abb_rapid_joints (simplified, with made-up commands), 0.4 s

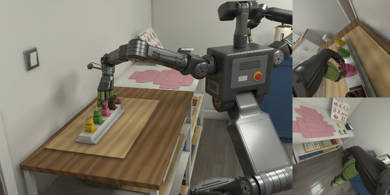R joints -1 114 33 122 -78 74 -136, 383 -306 313, 0 0 -100, 100 0 0, 96, tips 15 -12 123, 21 106 124, 4 106 125, -13 107 122, -28 104 102. L joints 9 112 -32 91 90 -99 143, 219 652 118, -2 0 -100, 88 -48 -1, 27, tips 15 -25 124, 24 -67 125, 6 -67 125, -10 -42 56, -22 -41 51. Torso joints 343. Base. Camera -1220 925 707, 88 -31 -36, -34 -94 -3
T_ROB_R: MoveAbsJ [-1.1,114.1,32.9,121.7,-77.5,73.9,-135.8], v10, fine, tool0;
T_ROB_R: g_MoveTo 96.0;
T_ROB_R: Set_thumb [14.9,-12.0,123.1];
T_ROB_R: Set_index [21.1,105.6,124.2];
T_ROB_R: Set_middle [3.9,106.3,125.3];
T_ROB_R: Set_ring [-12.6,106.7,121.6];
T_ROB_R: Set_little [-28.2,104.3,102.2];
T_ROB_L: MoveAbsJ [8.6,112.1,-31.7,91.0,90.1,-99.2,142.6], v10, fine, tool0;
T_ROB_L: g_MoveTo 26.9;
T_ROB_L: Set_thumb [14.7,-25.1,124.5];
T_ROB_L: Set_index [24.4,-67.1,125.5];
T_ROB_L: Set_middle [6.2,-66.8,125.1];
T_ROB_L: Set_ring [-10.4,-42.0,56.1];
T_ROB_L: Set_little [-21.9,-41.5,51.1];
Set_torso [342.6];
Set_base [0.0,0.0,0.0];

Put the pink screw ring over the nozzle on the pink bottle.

T_ROB_L: MoveAbsJ [9.1,112.3,-32.6,92.0,89.6,-98.2,142.1], v10, fine, tool0;
T_ROB_L: g_MoveTo 12.0;
T_ROB_L: Set_thumb [16.7,-47.7,117.6];
T_ROB_L: Set_index [22.4,-54.3,121.6];
T_ROB_L: Set_middle [5.4,-57.1,121.5];
T_ROB_L: Set_ring [-10.6,-42.2,55.7];
T_ROB_L: Set_little [-21.5,-41.5,51.2];
Set_base [0.2,0.1,0.0];
